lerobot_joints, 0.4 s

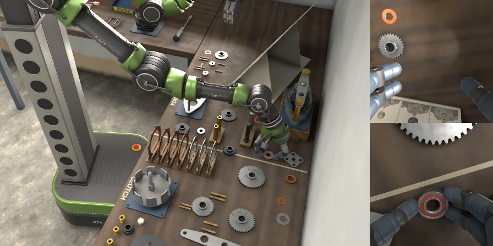R joints 8 41 48 -14 -52 -157, 753 -338 837, -2 1 -100, -90 43 2, 26, tips 0 -22 144, 12 21 146, -12 22 147. L joints 4 26 97 -35 -99 -132, 619 316 977, 0 0 -100, 42 91 0, 67, tips 0 43 145, 12 -42 147, -12 -42 147. Torso joints 624. Base. Camera 548 -1189 1863, -7 69 -72, 100 9 -1
{"right_j1.pos": 8.2, "right_j2.pos": 41.0, "right_j3.pos": 47.9, "right_j4.pos": -14.0, "right_j5.pos": -52.0, "right_j6.pos": -157.4, "right_grip.pos": 21, "right_thumb_x.pos": 0.0, "right_thumb_y.pos": -21.9, "right_thumb_z.pos": 144.4, "right_index_x.pos": 11.5, "right_index_y.pos": 21.3, "right_index_z.pos": 146.3, "right_middle_x.pos": -11.5, "right_middle_y.pos": 21.7, "right_middle_z.pos": 146.5, "left_j1.pos": 3.6, "left_j2.pos": 26.2, "left_j3.pos": 97.2, "left_j4.pos": -34.8, "left_j5.pos": -99.4, "left_j6.pos": -131.6, "left_grip.pos": 53, "left_thumb_x.pos": 0.0, "left_thumb_y.pos": 42.6, "left_thumb_z.pos": 145.3, "left_index_x.pos": 11.5, "left_index_y.pos": -41.7, "left_index_z.pos": 146.5, "left_middle_x.pos": -11.5, "left_middle_y.pos": -41.7, "left_middle_z.pos": 146.5, "t1.pos": 624.0, "forward.pos": 0.0, "left.pos": 0.0, "turn_left.pos": 0.0}

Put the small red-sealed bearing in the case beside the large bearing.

{"right_j1.pos": 8.1, "right_j2.pos": 39.9, "right_j3.pos": 56.7, "right_j4.pos": -12.8, "right_j5.pos": -59.5, "right_j6.pos": -159.4, "right_grip.pos": 9, "right_thumb_x.pos": 0.0, "right_thumb_y.pos": -5.9, "right_thumb_z.pos": 138.7, "right_index_x.pos": 11.5, "right_index_y.pos": 8.8, "right_index_z.pos": 142.1, "right_middle_x.pos": -11.5, "right_middle_y.pos": 8.2, "right_middle_z.pos": 142.0, "left_j1.pos": 3.6, "left_j2.pos": 26.1, "left_j3.pos": 97.3, "left_j4.pos": -34.8, "left_j5.pos": -99.4, "left_j6.pos": -131.6, "left_grip.pos": 53, "left_thumb_x.pos": 0.0, "left_thumb_y.pos": 43.2, "left_thumb_z.pos": 145.3, "left_index_x.pos": 11.5, "left_index_y.pos": -41.6, "left_index_z.pos": 146.5, "left_middle_x.pos": -11.5, "left_middle_y.pos": -41.6, "left_middle_z.pos": 146.5, "t1.pos": 624.1, "forward.pos": 0.1, "left.pos": 0.0, "turn_left.pos": 0.0}
